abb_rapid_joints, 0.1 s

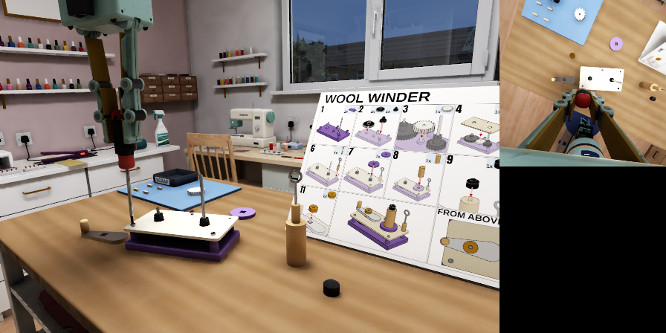R joints -17 21 125 0 33 10, 577 170 221, 0 0 -100, 12 -99 0, 31. Torso joints 160. Base. Camera 208 -296 270, 84 49 -22, 50 -87 -4
MoveAbsJ [-17.2,21.3,125.4,0.3,33.4,9.8], vmax, fine, tool0;
g_MoveTo 30.6;
Set_torso [160.4];
Set_base [0.0,0.0,0.0];

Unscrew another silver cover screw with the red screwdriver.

MoveAbsJ [-17.1,21.3,125.4,0.3,33.3,30.2], vmax, fine, tool0;
g_MoveTo 0.3;
Set_base [-0.1,0.1,0.0];
